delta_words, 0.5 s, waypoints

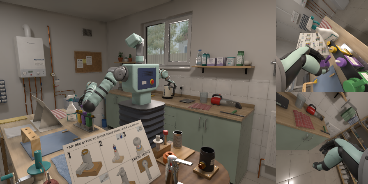R 380 281 1818, 0 100 0, 100 0 -1, 40, tips 12 13 104, 18 66 105, 3 66 105. L -490 361 1394, -13 97 -21, 85 0 -53, 18, tips 13 -24 104, 18 -55 105, 3 -54 105. Base. Camera 571, 0 17 99, 100 1 0

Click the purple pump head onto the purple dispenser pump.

R right 1 near 1 open 1t500500500i500500500m500500500 L right 10 down 6 away 20 ccw 1 close 15t500487496i499509497m501505499 B500500500
